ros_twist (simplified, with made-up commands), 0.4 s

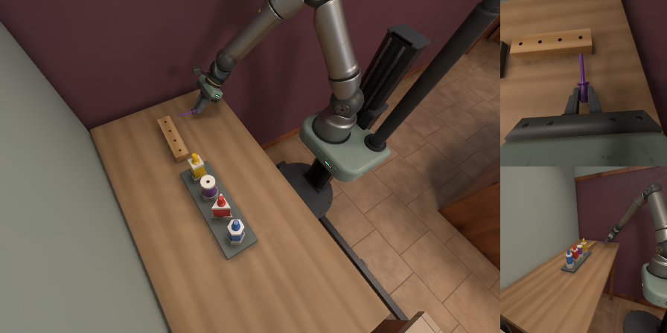R 489 -333 49, 62 0 -79, -3 -100 -3, 15. Base. Camera 731 346 788, -32 -40 -86, -84 54 6

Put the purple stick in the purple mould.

twist: {linear: {x: 0.025, y: 0.073, z: 0.224}, angular: {x: 0.43, y: 0.08, z: -0.38}}
gripper: {position: 0.000}
cmd_vel: {linear: {x: 0.000, y: 0.000}, angular: {z: 0.000}}
